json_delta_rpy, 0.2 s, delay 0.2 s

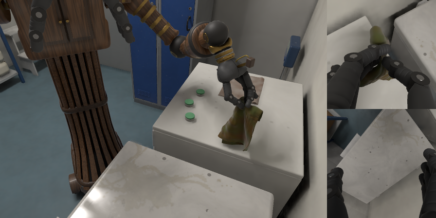R 666 21 483, 0 0 -100, 0 100 0, 126, tips 0 -75 145, 23 74 147, 0 74 147, -23 74 147. L 644 456 188, 62 17 -77, 15 -98 -9, 0, tips 0 9 143, 23 5 144, 0 -7 150, -23 -78 145. Camera 1071 -8 635, -71 31 -63, 40 92 1

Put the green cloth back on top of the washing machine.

{"left": {"position": {"x": -18.5, "y": 22.7, "z": -21.8}, "rotation": {"roll": 1.3, "pitch": 0.6, "yaw": 2.0}}}
